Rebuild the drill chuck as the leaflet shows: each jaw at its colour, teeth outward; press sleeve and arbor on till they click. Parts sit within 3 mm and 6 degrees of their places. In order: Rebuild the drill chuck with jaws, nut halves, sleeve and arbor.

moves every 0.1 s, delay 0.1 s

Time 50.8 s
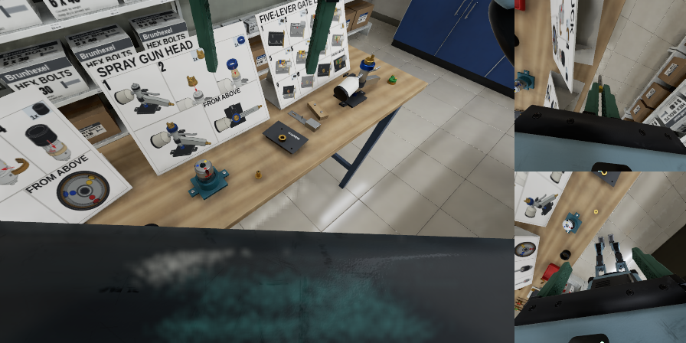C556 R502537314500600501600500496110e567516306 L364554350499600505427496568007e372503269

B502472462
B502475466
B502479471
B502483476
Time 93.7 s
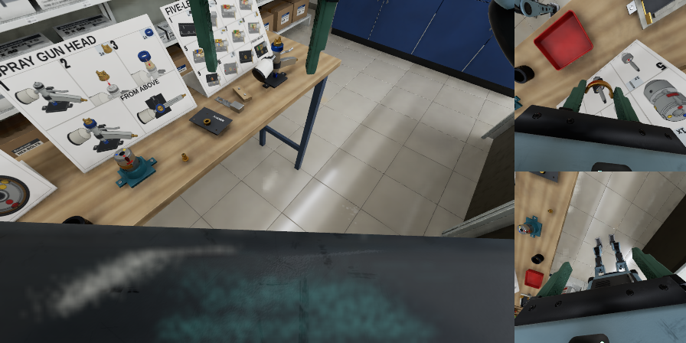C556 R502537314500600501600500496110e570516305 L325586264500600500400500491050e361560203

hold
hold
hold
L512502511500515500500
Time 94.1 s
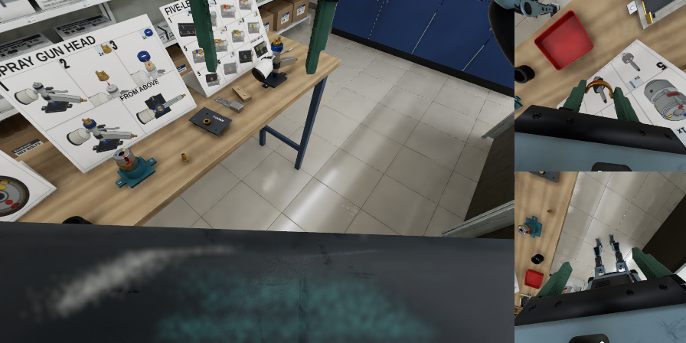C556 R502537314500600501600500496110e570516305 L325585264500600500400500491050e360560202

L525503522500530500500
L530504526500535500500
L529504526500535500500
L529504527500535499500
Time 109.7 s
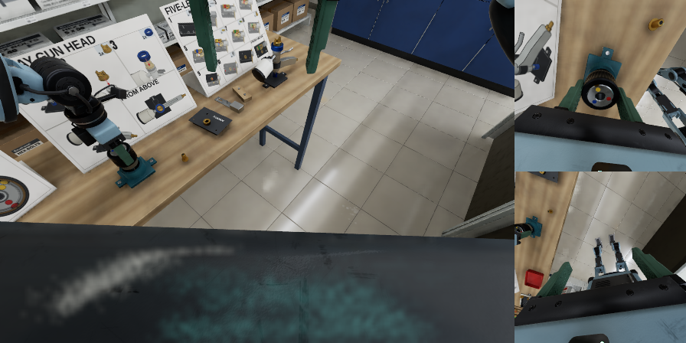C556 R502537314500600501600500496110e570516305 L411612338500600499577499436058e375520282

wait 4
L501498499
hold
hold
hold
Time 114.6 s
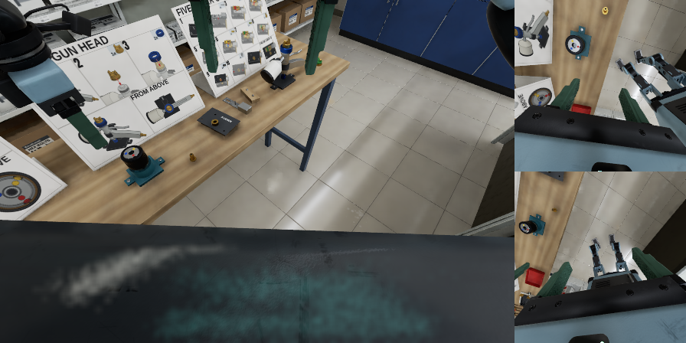C556 R502538315500600501600500496110e571517304 L427568316499600500573500432073e372503266

B513524536
B515528541
B517531546
B518533550
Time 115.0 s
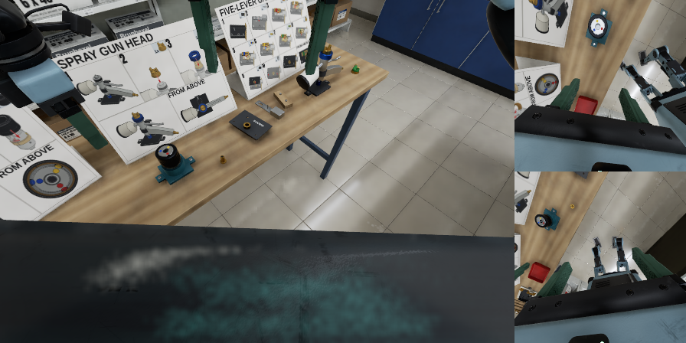C556 R502538315500600501600500496110e573517303 L427568316499600500573500432073e373503266

B519535553
B519537555
B519538556
B520538556
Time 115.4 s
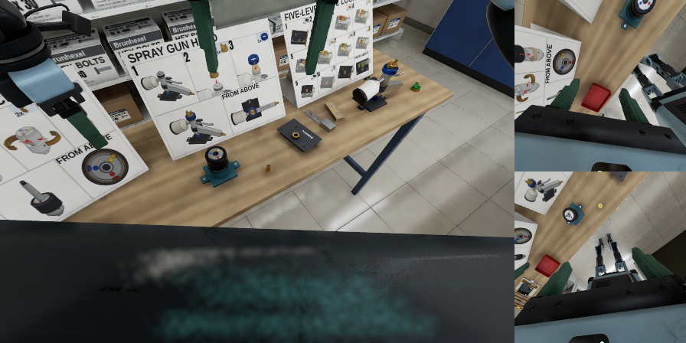C556 R502538315500600500600500496110e573517302 L427568316499600499573500432073e374503266

B520537556
B519536554
B518535552
B517533548
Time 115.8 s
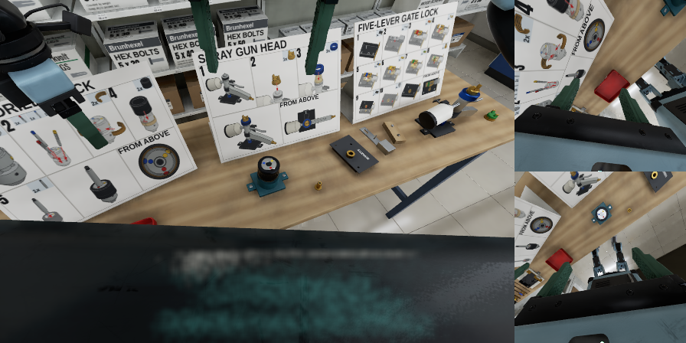C556 R502538315500600500600500496110e573517302 L427568316500600499573500432073e374503266

B516530545
B515526540
B513522534
B510519528
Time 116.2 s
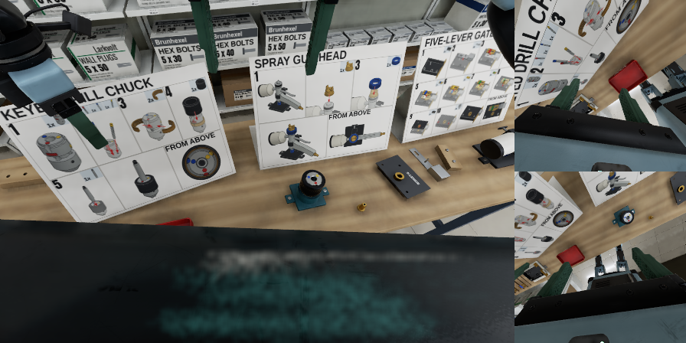C556 R502538315500600500600500496110e573517303 L427568316500600499573500432073e373504266

B508515522
B506510515
B503505508
hold
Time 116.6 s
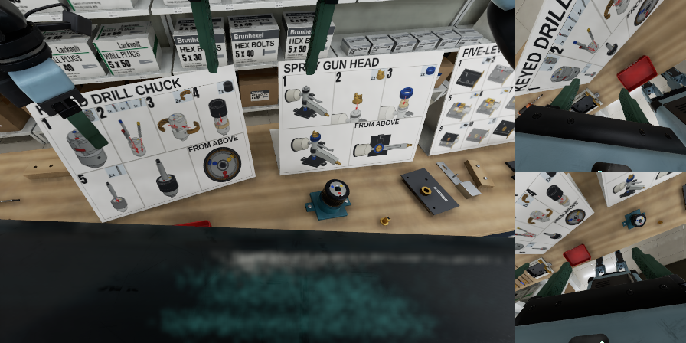C556 R502538315500600501600500496110e571517305 L427568316500600499573500432073e372503265

hold
hold
hold
hold
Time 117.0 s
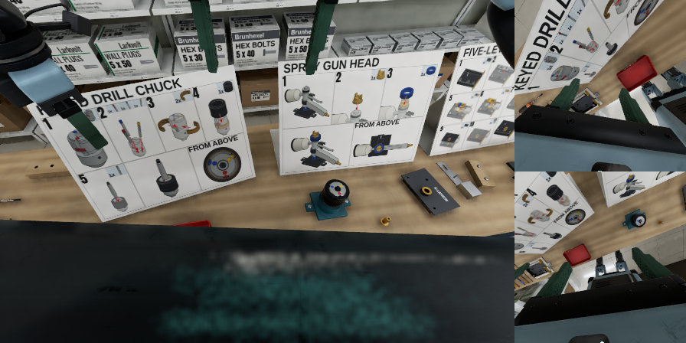C556 R502538315500600501600500496110e570517305 L427568316499600500573500432073e371503265

hold
hold
hold
L485494499500498500489
L467488498500495500472
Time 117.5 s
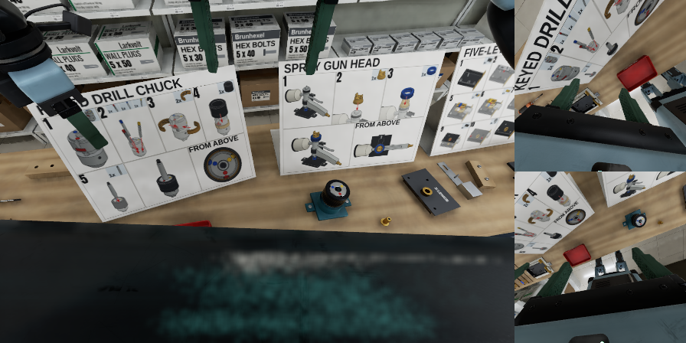C556 R502538315500600501600500496110e570517305 L427568316499600499573500432073e371503265

L453483497500493500500
L445481498500493500474
L441482503500492500500e483524478
L440486508500491500500e488522486
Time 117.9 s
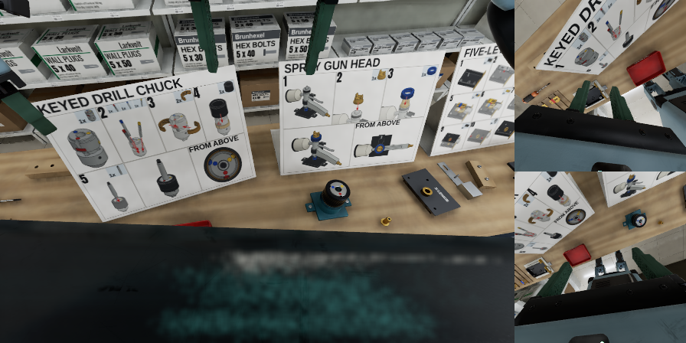C556 R502538315500600501600500496110e570517305 L409561316500600500579500439031e363511254

L440490514500491501500e493515493
L440496520499492501500
L443504526500491501500
L448515530500490501500
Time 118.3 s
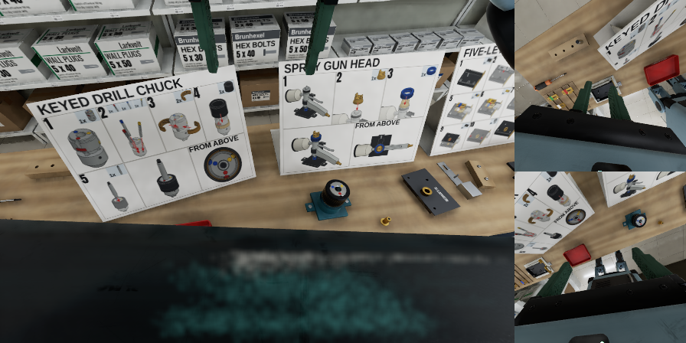C556 R502538315500600501600500496110e570517305 L382557322501600500586499450031e359518251

L462530532500490501500
L476545531501490501500
L491554528501490502500
L501558525501491502500
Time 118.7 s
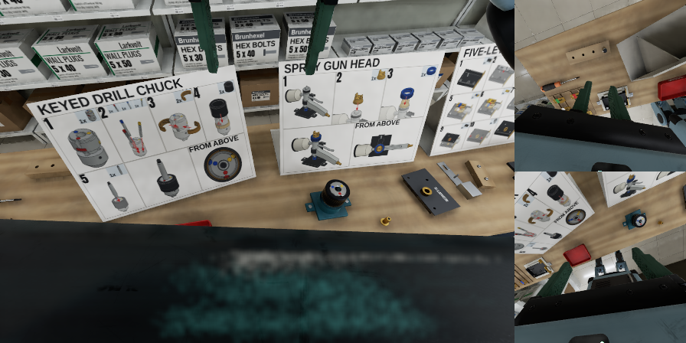C556 R502538315500600501600500496110e570517305 L365569335501600499593499463031e362517259

L506557522501492501500e508513524
L506553518501493500500
L504542511501495500500
L502529505501497500500
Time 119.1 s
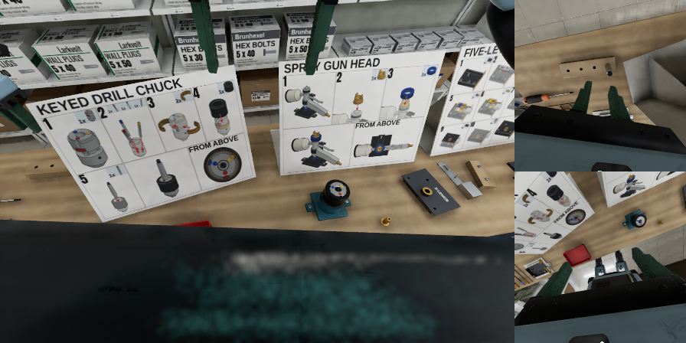C556 R502538315500600501600500496110e570517305 L367594344500600499597500476031e366521270

L501515501
hold
hold
hold
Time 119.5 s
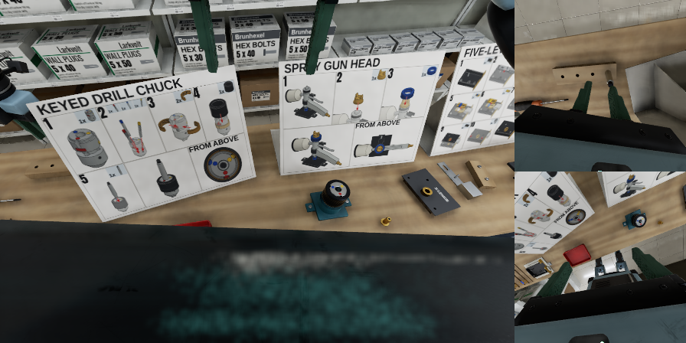C556 R502538315500600501600500496110e570517305 L367601345500600499598500478031e367523272

hold
hold
L511505497501500500500
L519510495
L514515496
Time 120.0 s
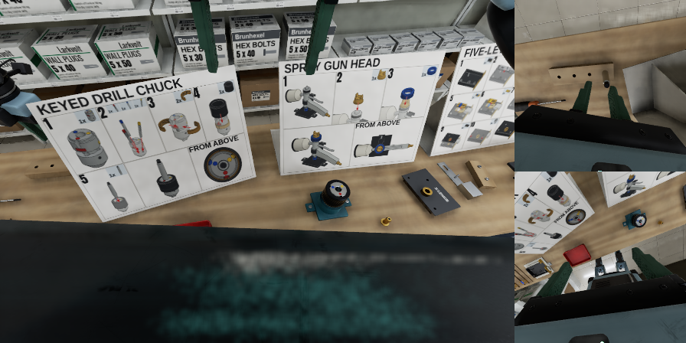C556 R502538315500600501600500496110e570517305 L371603345500600500598500478031e366523272

L505519498
L500522500
L499521500
L500519500
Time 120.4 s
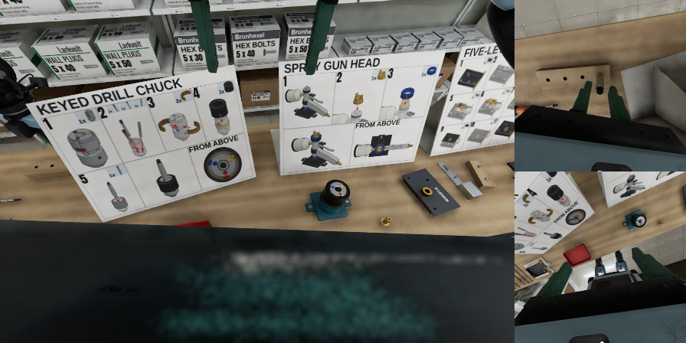C556 R502538315500600501600500496110e570517305 L373611344500600500598500478031e367525273

L500517500
L500510500
hold
L500500500
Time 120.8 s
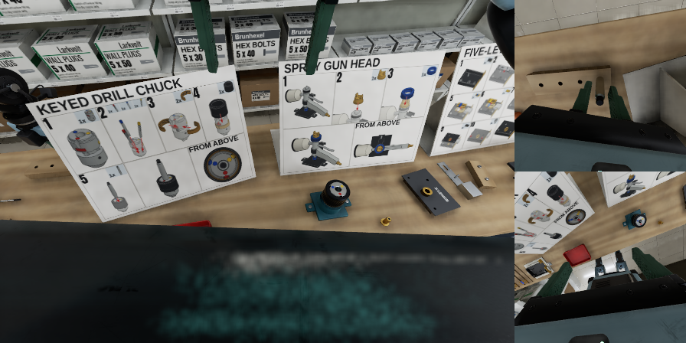C556 R502538315500600501600500496110e570517305 L373617344501600500598500478031e368527275

hold
hold
L500500500500500500469
hold
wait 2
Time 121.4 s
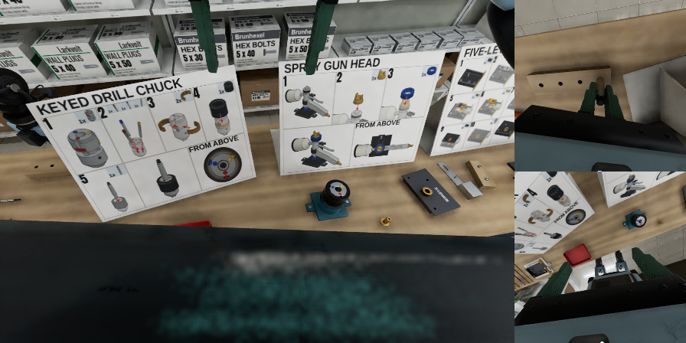C556 R502538315500600501600500496110e570517305 L373617344501600500598500478016e368527275

hold
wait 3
L500486500
L501473501
L505468509e502491500
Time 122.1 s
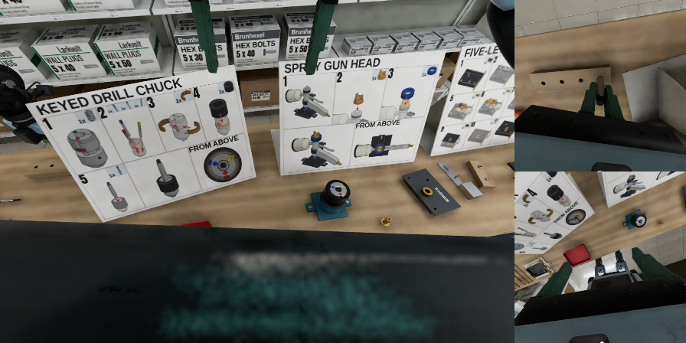C556 R502538315500600501600500496110e570517305 L373613344500600501598500478015e367526274

L510471517
L517471528
L522467533
L520455520
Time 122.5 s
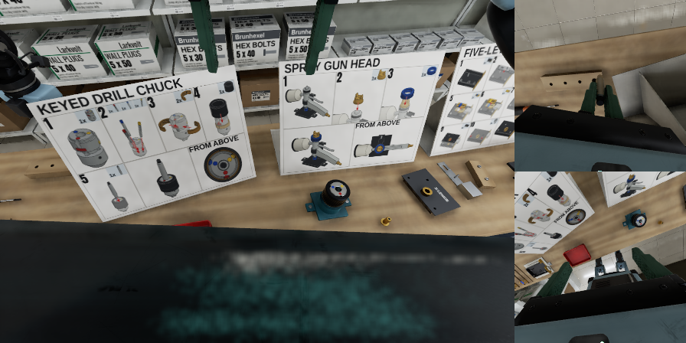C556 R502538315500600501600500496110e570517305 L378600353501600500598499478015e371522278

L515443503501499500500
L510437492e499476486
L508438487e497481485
L505440484e497481484
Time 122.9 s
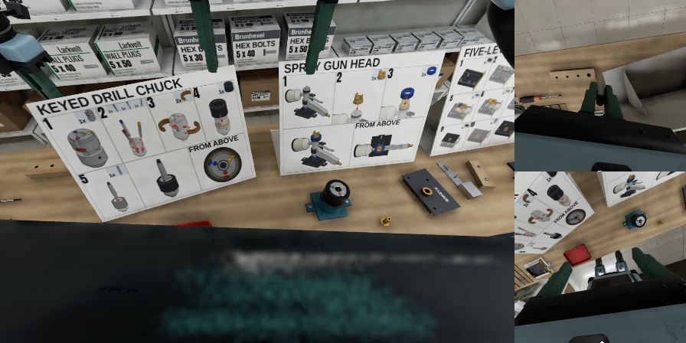C556 R502538315500600501600500496110e570517305 L384575354500600502598500479015e375512278

L503441480
L500445475
L498452472
L497460477499500499500
